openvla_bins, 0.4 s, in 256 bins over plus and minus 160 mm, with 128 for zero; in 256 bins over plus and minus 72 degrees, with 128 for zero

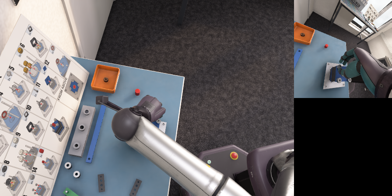R -8 58 859, -6 43 90, 54 -74 39, 16, tips 14 31 124, 24 62 125, 6 62 125, -10 40 62, -22 40 55. Base. Camera 925, 6 -42 -91

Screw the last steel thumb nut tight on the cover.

128 128 128 132 92 50 43 129 128 128 128 128 128 128 128 128 128 128 130 129 128 129 128 128 128
